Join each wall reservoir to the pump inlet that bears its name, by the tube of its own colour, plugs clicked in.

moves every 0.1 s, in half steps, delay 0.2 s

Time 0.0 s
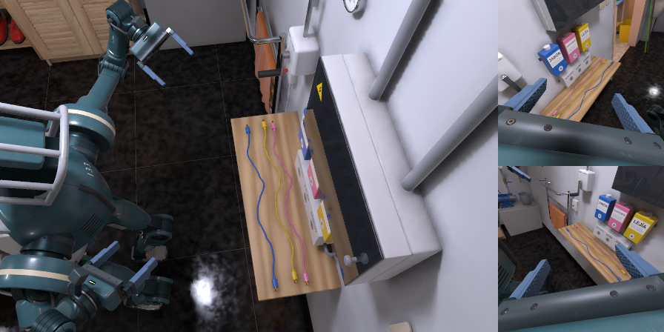C564 R437717300551538577585467460110e399757214 L451712431572543446431541440110e384758473

hold
B505501504
B516505513
B531510526
B545515537
B553517543
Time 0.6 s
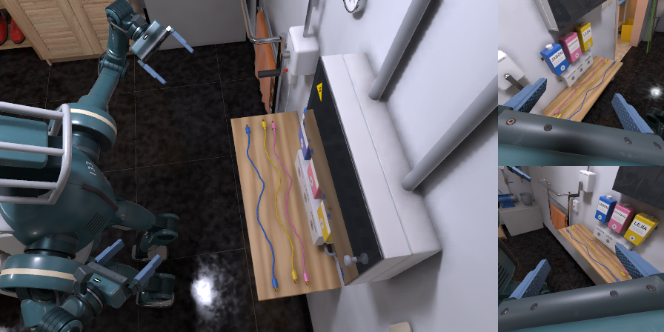C564 R439717302550537578586466461110e403757215 L451712433573543447432541439110e385758474

B554517544
B549516540
B538513532
B524508520
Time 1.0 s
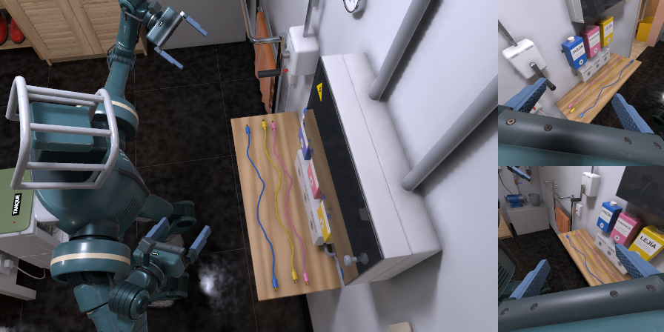C564 R468718319539538584590467473110e438757226 L463712451579543457440541431110e390758482

B509503508
hold
hold
hold
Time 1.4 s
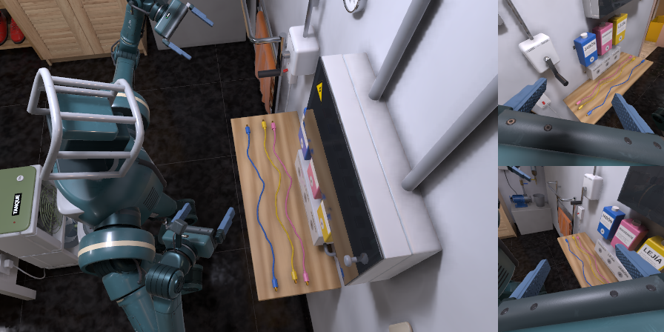C564 R478718327535538586592467477110e458757235 L466712458581543461444541428110e392758486

hold
hold
hold
hold
Le513506501
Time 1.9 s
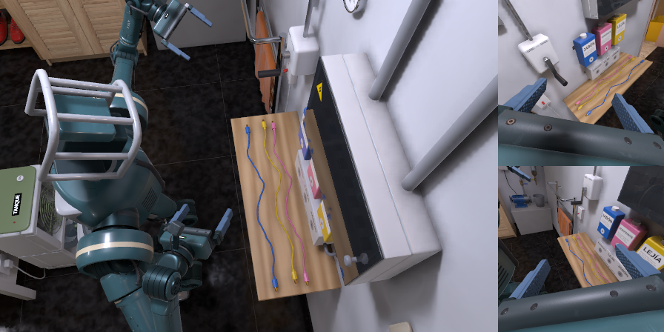C564 R477717327535538586591467477110e457757234 L465712458581543461444541428110e392758486

Le525510499
Le531512500
Le531510500
Le533510499
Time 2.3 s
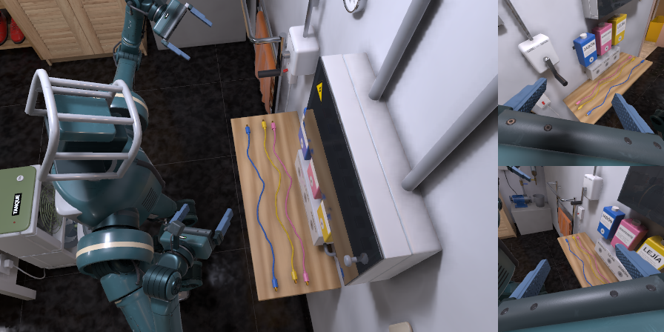C564 R477717327535538586592467477110e457757234 L466712458581543461444541428110e395759486

L501500498e532508497
R500502500500500500460 L501502498500502500460e536510496
R510518497492498500460 L511526495507502504460e528514494
R524538495479498500460 L522556490515502510460
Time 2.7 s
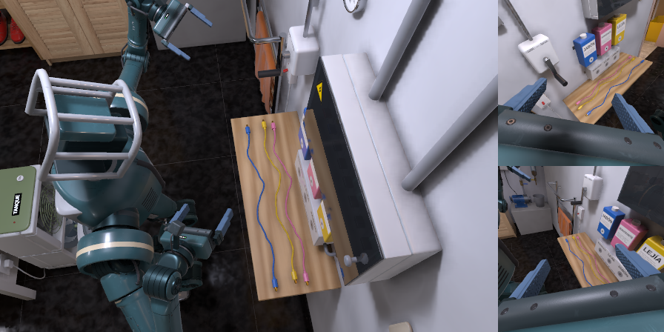C564 R477717327535538586591467477108e457757234 L466712458581543461444541428110e401761486

R535556492469496500460 L533584483521504517460
R541566491465496501460 L536600482524506520460
R545570490463496502460 L540606480527506522460
R544572488461496501500 L541606482529506523464
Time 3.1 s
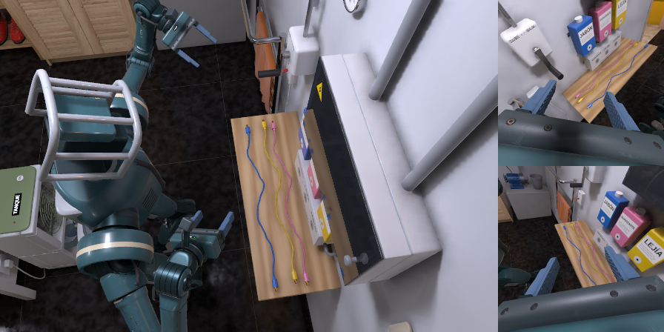C564 R483726326533551579592464485072e456755234 L471725456576554464439543434076e404766485

R544572488461496501500 L541606482529506523500
R544572488461496501500 L541606482531506522500
R546572487461496501500 L543604484531506522500
R546570487461496501500 L543602484531506522500
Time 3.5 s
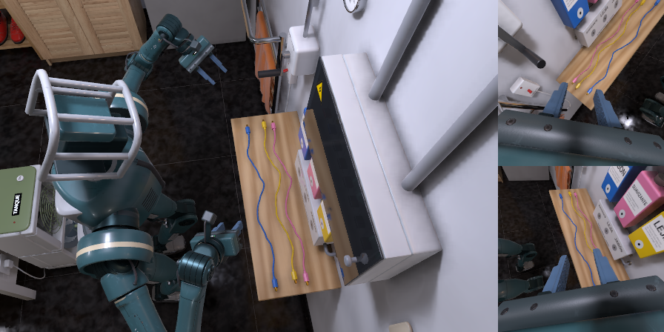C564 R491739324531569566592462496041e459753234 L478745452566570473430545445045e402768483

R542564488465496499500 L537592485526506520500
R537556490469496500500 L533580491524504518500e532468510
R534554488471496500500 L533574491523504516500e562522491
R540558489466496499500 L539578489526506518500e584550474
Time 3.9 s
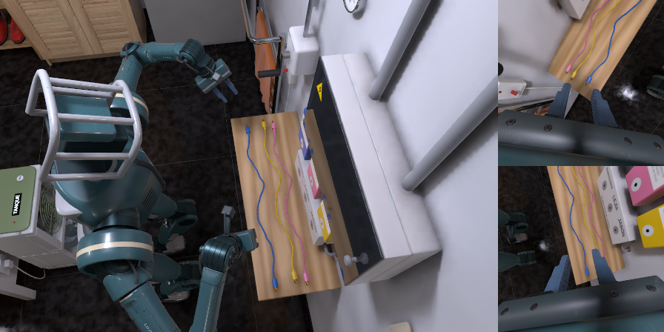C564 R502755321528586543593464511037e466754240 L488768449551585488419542459036e401758487

R546566487463496500500e527490522 L542584486529506521500
R548568487461496501500e525480516 L542584488531506522500
R548568485463496500500e527482522 L541580491531506522500
R548566487463496500500e530486527 L540574493531506522500e574516467
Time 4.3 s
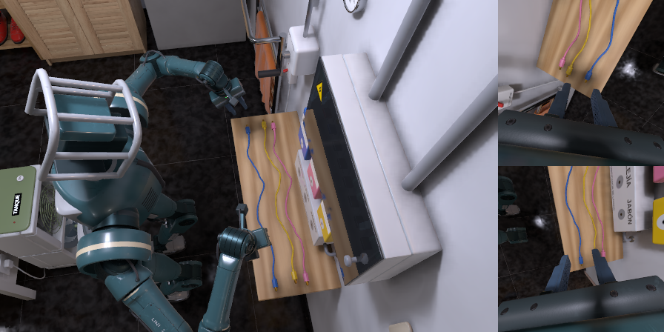C564 R509766319527593525592467521037e472754245 L494783447540592501413538468036e416765483

R550566486463496500500e532488533 L540566495531506522500e572494474
R550566486461496501500e532486535 L539554499531508522500e572482476
R550568486461494501500e534494540 L538544502531508522500e571478472
R553566487462494498500 L539530506531506522500e571470470
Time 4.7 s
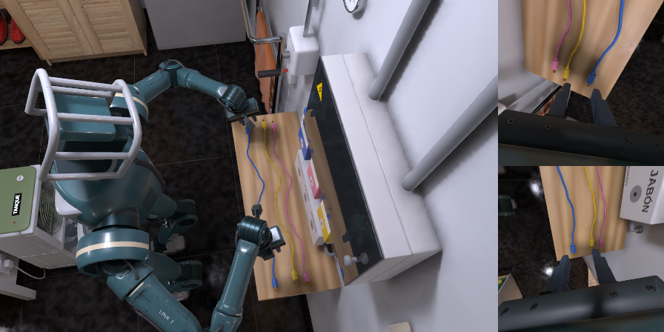C564 R521782316526596496591477533037e478751250 L504800446522595523406527481036e432769476

R554566487462496498500 L541518512531506522500e570464468
R556568486463496500500 L546514514531506522500e570462462
R557568490463496500500 L550516515529506521500e572462453
R558566492465496499500 L558520515526506520500e570462445
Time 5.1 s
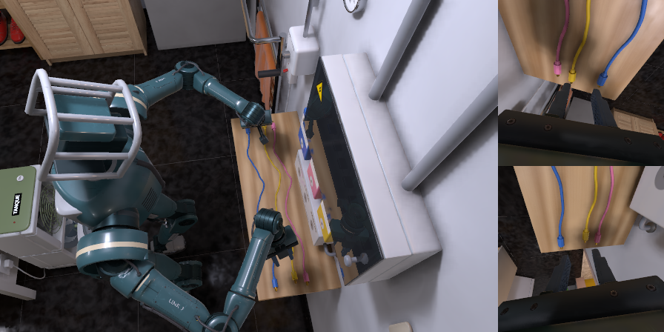C564 R532797313527592470590487541037e485752260 L513806447508590543401513490036e448763470

R555560495471496500500 L563524516523504516500e562474439
R549550497479496500500 L560524512515504508500e547494443
R539536499487498499500 L545522506507502504500
R521518500 L523514502
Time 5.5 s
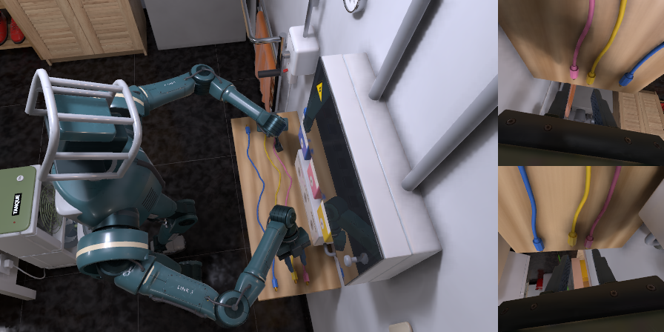C564 R544810311527582449589499545037e490755273 L525811451497581559400501495036e462756459

R507506502
L500502500
hold
hold
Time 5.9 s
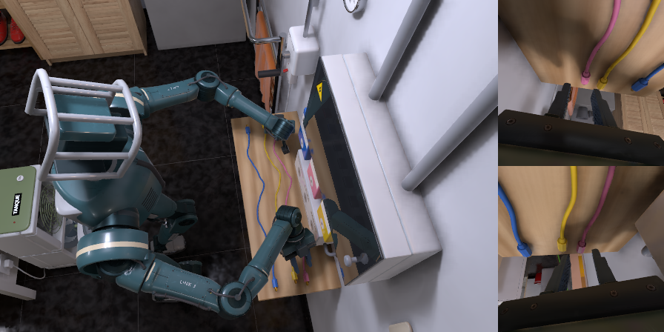C564 R548813311528580446589500546037e492757279 L529813451497580560400500495036e466757453

R499502498500498500500 L500502500
R503512489500492500500 L500516506500498500500
R509522479498486501500 L497532513500494500500
R511530474498484499500 L498538515500494500500
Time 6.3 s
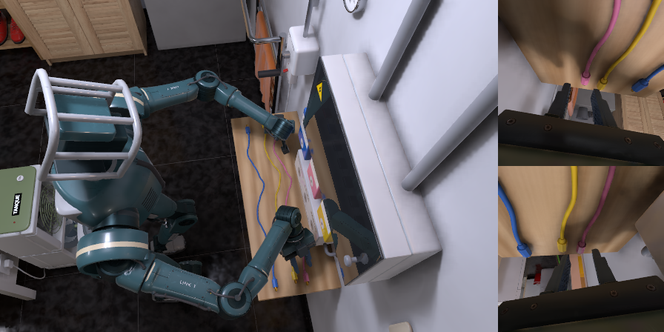C564 R548813311528580447589500546037e492757278 L529813451497580560400500495036e466757453

R512534476499486498500 L499534513499496498500
R509530481500492500500 L499526511
R504526486 L498520509500498500500
R500524492
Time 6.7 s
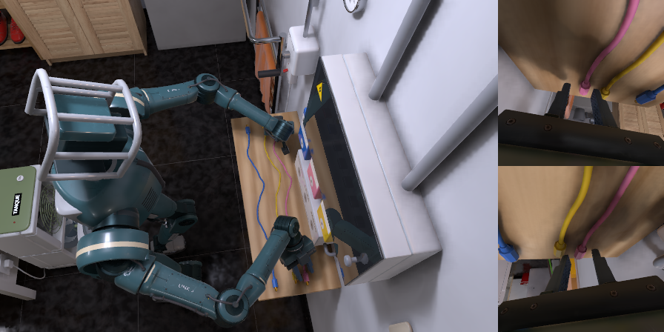C564 R551819306535579449583499556036e490758274 L529821454495580560400500492036e466759452

hold
hold
L500500500
R500500500500498500463 L500500500500500500464
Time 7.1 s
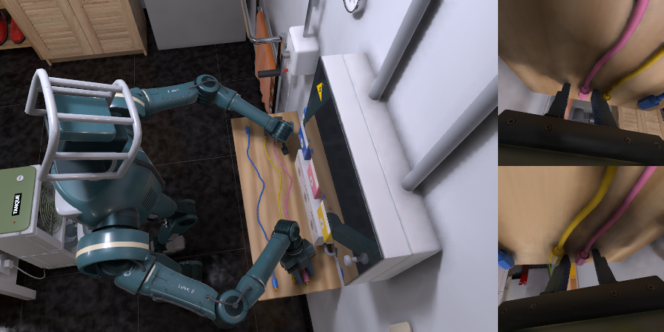C564 R551822304534579449583500556037e489759274 L529823455495580560400500491036e465761451

hold
R500500500500500500500
hold
hold
